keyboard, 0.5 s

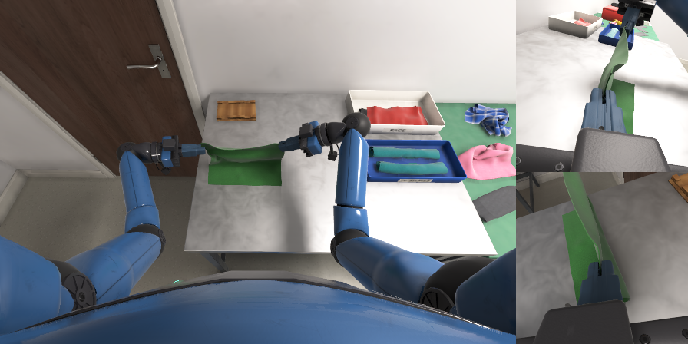R 83 609 446, -81 57 12, 16 1 99, 2. L -190 634 450, 98 11 15, 16 -2 -99, 2. Base. Head 0 60. Camera 756, 0 87 50, 100 0 0

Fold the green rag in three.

R> f32 s32 i4 l1 x2 L> d1 f32 s30 i4 j1 x2
